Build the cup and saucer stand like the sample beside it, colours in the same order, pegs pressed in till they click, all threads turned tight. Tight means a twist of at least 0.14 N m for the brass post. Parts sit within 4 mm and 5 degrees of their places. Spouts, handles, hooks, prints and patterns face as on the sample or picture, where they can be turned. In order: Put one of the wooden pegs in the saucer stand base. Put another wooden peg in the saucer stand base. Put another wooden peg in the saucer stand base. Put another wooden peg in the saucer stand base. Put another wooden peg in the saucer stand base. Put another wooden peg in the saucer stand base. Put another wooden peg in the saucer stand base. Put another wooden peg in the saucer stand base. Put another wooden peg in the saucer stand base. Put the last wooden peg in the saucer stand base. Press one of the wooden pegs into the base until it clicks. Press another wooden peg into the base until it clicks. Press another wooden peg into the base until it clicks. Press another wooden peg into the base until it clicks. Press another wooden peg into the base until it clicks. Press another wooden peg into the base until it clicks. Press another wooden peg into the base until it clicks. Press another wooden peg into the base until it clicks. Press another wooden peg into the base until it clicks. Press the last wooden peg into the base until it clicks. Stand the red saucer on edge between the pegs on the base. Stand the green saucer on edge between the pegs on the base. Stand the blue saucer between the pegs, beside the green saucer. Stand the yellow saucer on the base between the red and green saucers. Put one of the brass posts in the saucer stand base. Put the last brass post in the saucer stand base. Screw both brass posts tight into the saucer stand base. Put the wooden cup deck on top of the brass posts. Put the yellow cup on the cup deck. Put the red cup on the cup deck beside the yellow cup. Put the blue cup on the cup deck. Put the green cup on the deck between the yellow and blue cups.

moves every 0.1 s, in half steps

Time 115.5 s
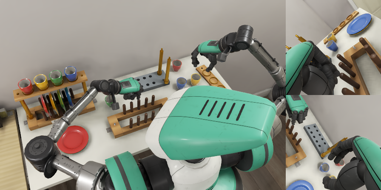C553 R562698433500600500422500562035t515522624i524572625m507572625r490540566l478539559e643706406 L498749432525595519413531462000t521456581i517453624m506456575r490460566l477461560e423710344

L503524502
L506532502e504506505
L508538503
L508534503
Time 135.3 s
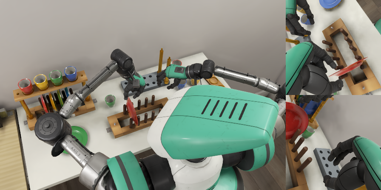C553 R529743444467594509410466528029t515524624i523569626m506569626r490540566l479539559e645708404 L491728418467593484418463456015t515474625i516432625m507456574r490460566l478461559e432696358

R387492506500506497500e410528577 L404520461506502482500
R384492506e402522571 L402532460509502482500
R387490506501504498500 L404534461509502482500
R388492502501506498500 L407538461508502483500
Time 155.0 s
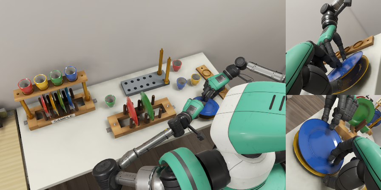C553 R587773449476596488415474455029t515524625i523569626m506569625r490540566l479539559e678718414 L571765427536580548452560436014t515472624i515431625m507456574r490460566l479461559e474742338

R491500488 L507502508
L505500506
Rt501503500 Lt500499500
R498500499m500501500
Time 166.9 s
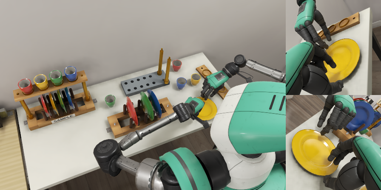C553 R586770450477597488415474454030t515524624i523569626m506569625r490540566l479539559e677717415 L567770425514597518441523422017t515476624i515431625m506456575r490460566l479461560e474732352

R495516494 L506520505
R495508491 L508508509
R495502491 L509502512503498500500
R495500494 L504496508512498491500
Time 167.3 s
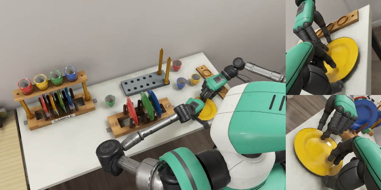C553 R585773448477597488415474454030t515524624i523569626m506569625r490540566l479539559e677718415 L569773427514597518442523422017t515476624i515431625m506456575r490460566l479461560e476734353

L498492499525500481500
L495492494531500476500
Rt501502500 L495494494531500476500t500497500
Rt502503500 L495494494531500476500t500496499
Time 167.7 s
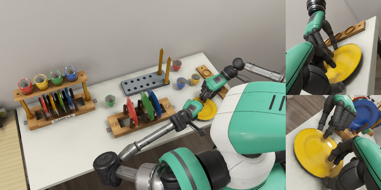C553 R584773448477597488415474454032t514522624i523569626m506569625r490540566l479539559e677718415 L569772427525591534446542427020t515478625i515431625m506456575r490460566l479461560e474740342

L496494495530500478500
Rt502504500 L502496501518500486500t501495499
Rt502505500 L507496508t501495500
hold
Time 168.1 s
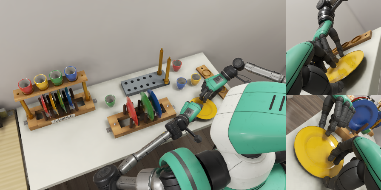C553 R584773448477597488415474454031t515523625i523569626m506569625r490540566l479539559e677718415 L569770427536580548452560436017t515476624i515431625m506456575r490460566l479461560e475746334

Rt501504499 Lt500496500
Lt500498500
L500500500
hold
Rt500499500 Lt500500499
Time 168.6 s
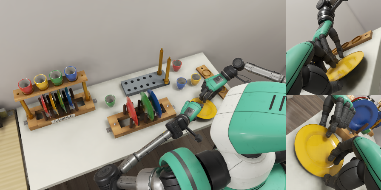C553 R584773448477597488415474454027t516527624i523569626m506569625r490540566l479539559e677718415 L570770427536580548452560436015t515473624i515431625m506456575r490460566l479461560e476746334

R502500501495500506500 L502498501t500499500i500504500
R505502504489500517500t500498500 L502494501t499500500
R509504505486500527500t499498500 L502490501t500501500i500504500
R509502505484500531500 L502486501t500501500i500504500
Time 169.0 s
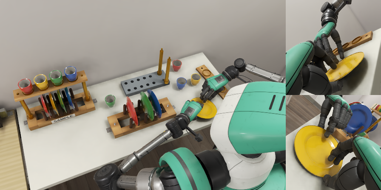C553 R585773448467593482419462456029t516525624i523569626m506569625r490540566l479539559e677720414 L570769428536580548452560436013t515474624i516435625m506456574r490460566l479461560e475746335

R509498505485500529500 L502484501i500504500
R508496506486500527500 L502480501i500505500
R506498505489500521500 L502480501i500505500
R503500502493500512500 L503482502i500505500
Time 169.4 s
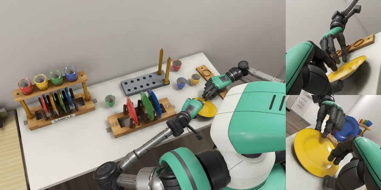C553 R586772449451583474427445460030t515524624i523569626m506569625r490540566l479539559e676724413 L570766428536580548452560436012t515475624i516439625m506456574r490460566l479461560e475744336

R502500501496500505500 L502486504i501505500
R502500501 L500490503i501505500
L502492501i501505500
L502492501499500502500t500497500
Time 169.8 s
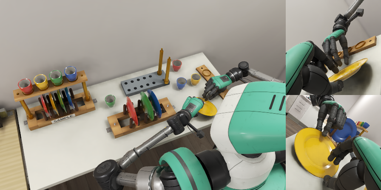C553 R586772449448581472429441462030t515524624i523569626m506569625r490540566l479539559e676725413 L570764429536580548452560436009t515476625i517446626m506456574r490460566l479461560e475744338

L502494501t500493499i500504498m500500499r500500499l500500499
L502496501499500502500t501489498i501507497m500500497r500500497l501500497
Lt501488497i501508496
Lm500500497r500500497l501499497
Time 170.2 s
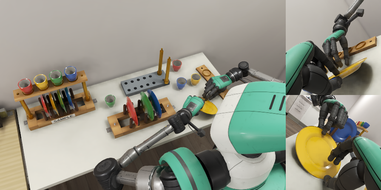C553 R586772449448581472429441462030t515524624i523569626m506569625r490540566l479539559e676725413 L571763429535581547451559435000t516468623i517452623m506456572r490460563l479461557e475743339

Lt500492498i501506498m500500497r500500497l501499497
R503496502502500497500 L500496500498500503500t500494499i501505499m500500497e495488509
R509488512505500494500 L502490501494500505500t500495499i501504499m500500497r500500497l500500498e493478522
R511482519508500486500 L504478505487500510500m500500497l500500498
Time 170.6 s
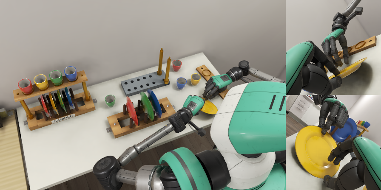C553 R586772449449582473428443461030t515524624i523569626m506569625r490540566l479539559e676724413 L571762429534582546451557435000t515468624i517452624m506456569r490460561l479460555e474741341

R513478520510500480500e504472508 L507470508478500516500m500500497r500499497l500500498
R511472521514500475500 L508458509474500520500i500504499m500500497l500499498
R513470520515502471500 L509450512470500522500
R519458517511500476500 L510444513469500524500r499498499
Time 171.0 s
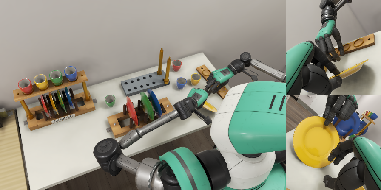C553 R590767455465592481419460457030t515524624i523569626m506569625r490540566l479539559e677718415 L572755431522593530445537425000t515468624i517452624m506456565r490459557l479459552e475729355

R532438517 L510436513469502524500
R549430518 L510434513469502524500r500499500l500500501
R565434520 L512432514469500524500
R571442522500500500500 L513434513469500524500t501495499m500500501r500500501
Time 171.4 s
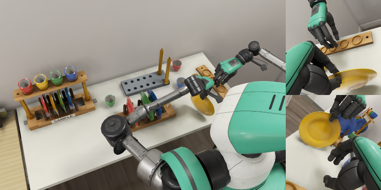C553 R600754459470594484417466456030t515524624i523569626m506569625r490540566l479539559e680713413 L573742433506600508440510420000t515468624i517452625m506456565r490458557l478459552e483714370

R571448522 L511440511470500522500i501505498
R564458522 L494438505475504519500
R554466519 L464430498485508513500
R534476511 L433426492492514507500e475460486
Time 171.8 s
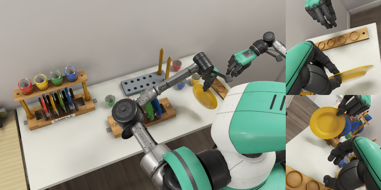C553 R613745464469594484417465456030t515524624i523569626m506569625r490540566l479539559e683710412 L571728433492599490438488422000t515467624i517452624m506456565r490458558l478459553e490703378

R515488504e503490500 L414434487494516505500e461470472
L404444487494516505500e459478468
L404448487494514505500
L404452487495514506500
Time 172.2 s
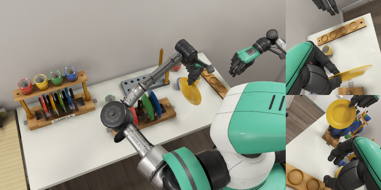C553 R615743464470594484417466456030t515524624i523569626m506569625r490540566l479539559e683709412 L552716430488598487431482430000t515467624i517452624m506456565r490458558l478459553e482698371

L404452487494516508500
L401454487494516508500
L401454487495516506500
L401454484495516506500
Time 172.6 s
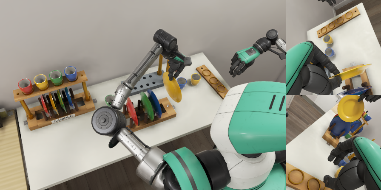C553 R615743464470594484417466456030t515524624i523569626m506569625r490540566l479539559e683709412 L531706428481597486424477439000t515467624i517452624m506456565r490458558l478459553e476695365

L403456486494516508500e483476477
L404464487494514508500e480470470
L407472486494514508500e482468468
L419490488495512506500e482482468
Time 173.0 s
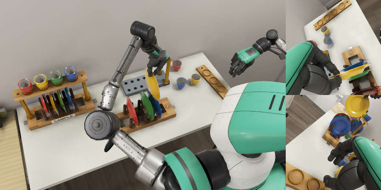C553 R615743464470594484417466456030t515524624i523569626m506569625r490540566l479539559e683709412 L511699424475596484419471449000t515467624i517452624m506456565r490458558l478459553e471690359

L439512491496510505500
L464530495498506503500t502496499
L486532499498504503500
L497522500
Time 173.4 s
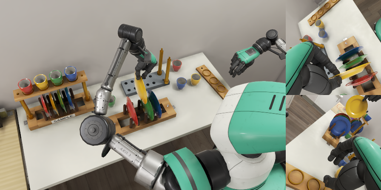C553 R615743464470594484417466456030t515524624i523569626m506569625r490540566l479539559e683709412 L502703423472595484418468453000t515467624i517452624m506456565r490458558l478459553e469691355

R501498498 L501510498
L501502498502500501500
hold
hold
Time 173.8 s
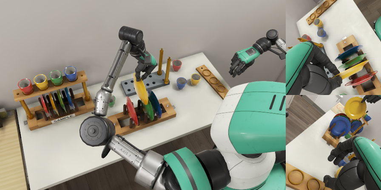C553 R615743464470594484417466456030t515524624i523569626m506569625r490540566l479539559e683708412 L502705423471594484418467454000t516468624i517452624m506456565r490458558l478459553e468692355

L503512500498502503500
L506528499497504508500
L506546499497504508500
L503556500
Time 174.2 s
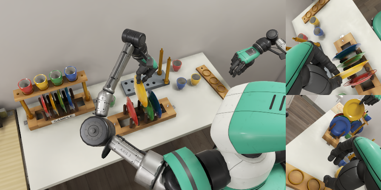C553 R615743464470594484417466456030t515524624i523569626m506569625r490540566l479539559e683708412 L502710423467593483418463456000t516468624i517452624m506456565r490458558l478459553e468694355

L500566500
L500572500
L500574500
L500570500e491526483
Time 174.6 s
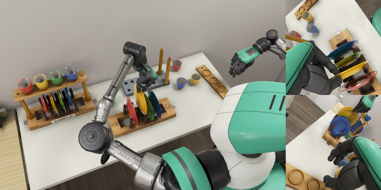C553 R615743464470594484417466456030t515524624i523569626m506569625r490540566l479539559e683709412 L502725423467593483418463456000t516468624i517452624m506456565r490458558l478459553e466701353

L501560498e491520483
L501548498
L498538499
L496530499
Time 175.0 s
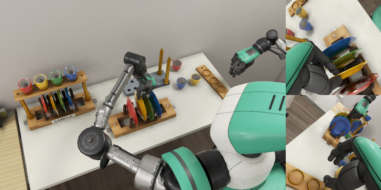C553 R615743464470594484417466456030t515524624i523569626m506569625r490540566l479539559e683709412 L502736423467593483418463456000t516468624i517452624m506456565r490458558l478459553e465705350

L497522498
L500516497
L501508498
hold
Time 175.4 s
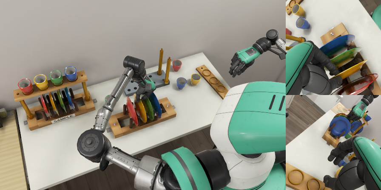C553 R615743464470594484417466456030t515524624i523569626m506569625r490540566l479539559e683709412 L502740423467593483418463456000t516468624i517453624m506456565r490458558l478459553e465706349

hold
L500494500t500496499i501505498
L500490500
L500490500499500502500
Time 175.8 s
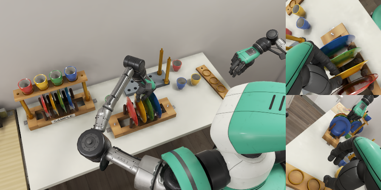C553 R615743464470594484417466456030t515524624i523569626m506569625r490540566l479539559e683709412 L502740423467593483418463456000t516468624i518453624m506456565r490458558l478459553e465706349

L500494500498502503500
L501502498
L501508498500502503500
L498508499
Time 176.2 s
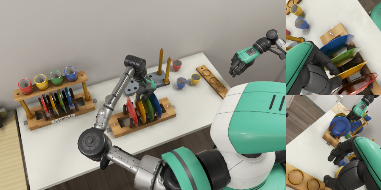C553 R615743464470594484417466456030t515524624i523569626m506569625r490540566l479539559e683709412 L502740423465592483418461458000t516468624i518453624m506456565r490458558l478459553e465706350

L500506500500500500500
hold
hold
hold
L498496499
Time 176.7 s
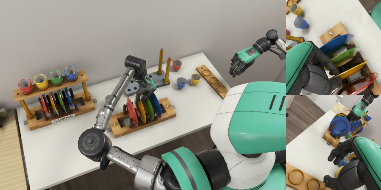C553 R615743464470594484417466456030t515524624i523569626m506569625r490540566l479539559e683709412 L502740423465592483418461458000t516468624i518453624m506456565r490458558l478459553e465706350

L500490497
L500490500499496504500
L502494501498492509500
L502502501497494508500
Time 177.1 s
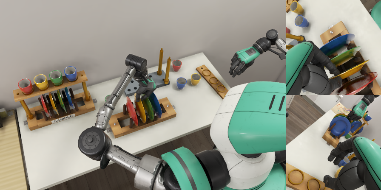C553 R615743464470594484417466456030t515524624i523569626m506569625r490540566l479539559e683709412 L502739423463591481421458456000t516468624i518453624m506456565r490458558l478459553e466706351

L500508500
L500510500
L500508500
hold
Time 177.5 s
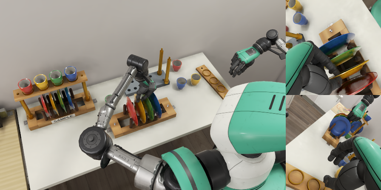C553 R615743464470594484417466456030t515524624i523569626m506569625r490540566l479539559e683709412 L502741423462590480422457455000t516468624i518453624m506456565r490458558l478459553e466706351

hold
hold
Lt500504500i500499500l501500500
Li500499500
Lt500504500
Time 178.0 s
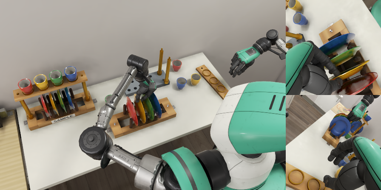C553 R615743464470594484417466456030t515524624i523569626m506569625r490540566l479539559e683709412 L502741423462590480422457455002t515472624i518454623m506456566r490458558l479459553e466706351

Lt500505500
Lt500503500i500499501
Lt499500500
Lt500498500
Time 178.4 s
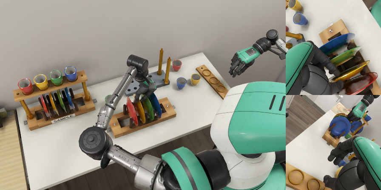C553 R615743464470594484417466456030t515524624i523569626m506569625r490540566l479539559e683709412 L502741423462590480422457455006t515476624i518453624m506456565r490458558l479459553e466706351

hold
Lt500499500
hold
hold
L501496498
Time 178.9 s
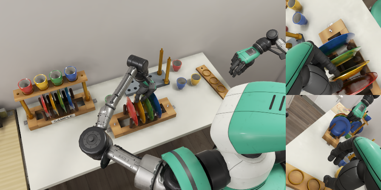C553 R615743464470594484417466456030t515524624i523569626m506569625r490540566l479539559e683709412 L502741423462590480422457455004t515474624i518454624m506456565r490458558l479459553e466706351

L503490500
L506480502
L509470505
L514458505t500501500
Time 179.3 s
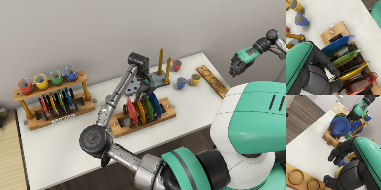C553 R615743464470594484417466456030t515524624i523569626m506569625r490540566l479539559e683709412 L502738423462590480422457455004t515474624i518454624m506456565r490458558l479459553e466705353

L515452507
L511466506e507480513
L504488501
hold
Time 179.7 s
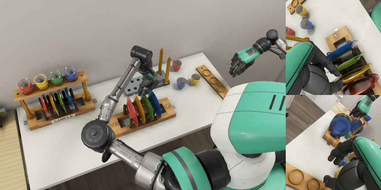C553 R615743464470594484417466456030t515524624i523569626m506569625r490540566l479539559e683709412 L505731424462590480422457455005t515475624i518454624m506456565r490458558l479459553e468701355

L498500499
L498500499t500490500i498491501m500501508r500502508l501502507
L492504494503500492500t500492500i497486501
L485510491507500485500m500500506l500501505
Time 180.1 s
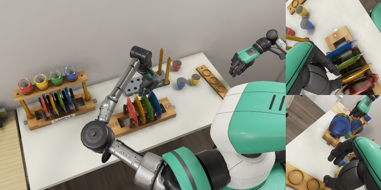C553 R615743464470594483417466456030t515524624i523569626m506569625r490540566l479539559e683709412 L504731424463591481421458455001t515468624i517448626m506457572r490460564l479461558e467702354

L480514487509500482500m500499503
L480516487509502482500
L485520491
L491526495501500496500
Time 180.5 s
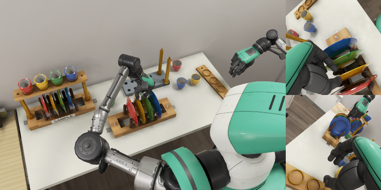C553 R615743464470594484417466456030t515524624i523569626m506569625r490540566l479539559e683709412 L501734422473595486417470454004t515467624i516440625m506456575r490460566l479461559e463706346

L494524498
L496520499
L497514498
L497512498
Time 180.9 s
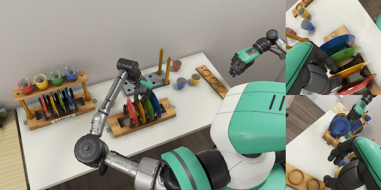C553 R615743464470594484417466456030t515524624i523569626m506569625r490540566l479539559e683709412 L500739422474596486416470454004t515467624i516440625m506456575r490460566l479461559e463708345

hold
hold
hold
Lt500495500i500503500
hold
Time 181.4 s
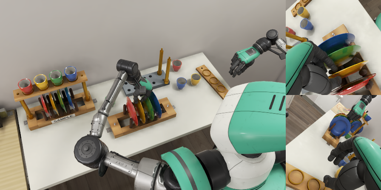C553 R615743464470594484417466456030t515524624i523569626m506569625r490540566l479539559e683709412 L500740421474596486416470454003t515466624i516441625m506456575r490460566l479461559e463708345

Lt500495500i500504500
Lt500496500i501504500
Lt500496500i501504500
Lt500499500i501504500
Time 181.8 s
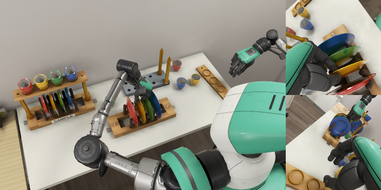C553 R615743464470594484417466456030t515524624i523569626m506569625r490540566l479539559e683709412 L500740421474596486416470454000t515461625i516445626m506456575r490460566l479461559e463708345

Lt500497499i500503499m500500499
Lt501492497i501507497m500500497r500500498l500499498
Lt501488495i501510495r500500497l501500497
Lt501489496m500500497l501500497
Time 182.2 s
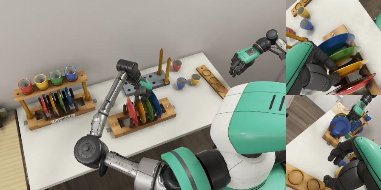C553 R615743464470594484417466456030t515524624i523569626m506569625r490540566l479539559e683709412 L500740421474596486416470454000t515460624i516446625m506456573r490460565l479461558e463708345

Lt501489496i502510496m500500497r500500497l501500497
Lm500500497r500500497
Lm500500497l500500498
Lm500500497r500500497l500500498
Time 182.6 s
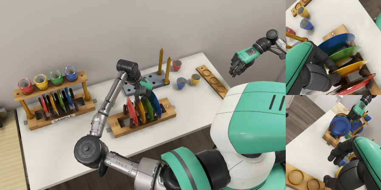C553 R615743464470594484417466456030t515524624i523569626m506569625r490540566l479539559e683709412 L500740421474596486416470454000t515460624i517446625m506456569r490460561l479461555e463708345

L500496500
L500494500m500500497r500499497l500499498
L501488498
L503486500m500500497
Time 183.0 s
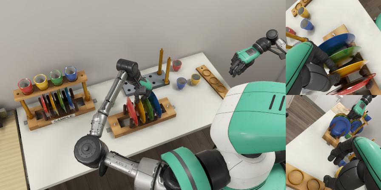C553 R615743464470594484417466456030t515524624i523569626m506569625r490540566l479539559e683709412 L500740421474596486416470454000t515460624i517446625m506456566r490459558l479460553e463708345

L503488500r500499499l500499499
L502492501
L500496500
Lm500499499r499499499l500499499
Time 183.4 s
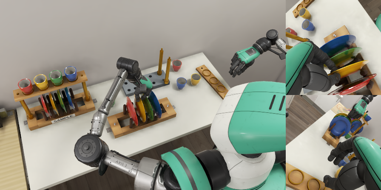C553 R615743464470594484417466456030t515524624i523569626m506569625r490540566l479539559e683709412 L500738422474596486416470454000t515460624i517446625m506456564r490458557l478459551e463707345

hold
L500500500500496500500t502491497i501509497r500499499
L498502499500490500500t502492498i501508498
L498506499500488500500t502493498i501507498
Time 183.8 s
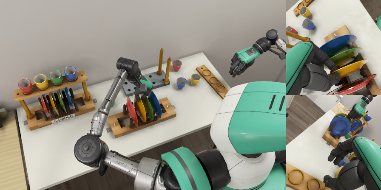C553 R615743464470594484417466456030t515524624i523569626m506569625r490540566l479539559e683709412 L500738421475596485418470451000t516460624i516445625m506455563r490457556l478458551e463707345

L498508499t501494498
L500508500i501506498m500500501r499500501l501500501
L500506500
L500504500m500501501r500500501l500501501
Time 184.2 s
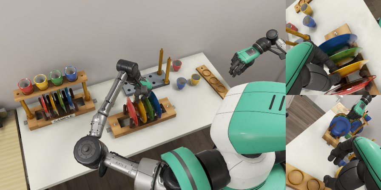C553 R615743464470594484417466456030t515524624i523569626m506569625r490540566l479539559e683709412 L500740421475596484419471449000t516460624i517446625m506455563r490457557l478458551e463708344

Lt501494498m500501501l500501501
Lr500500501
hold
Lm500500501
Lt501501499i500501500m500500499l501500500
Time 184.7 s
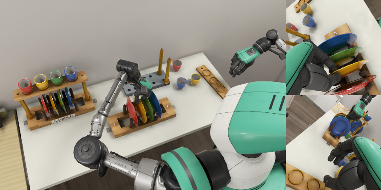C553 R615743464470594484417466456030t515524624i523569626m506569625r490540566l479539559e683709412 L500740421475596484419471449000t516461624i517446625m506456565r490458558l478459552e463708344

Li500500501m500500499
Lt501501500i500501500
Lt501503500i500501499
Lt501504500m500500501
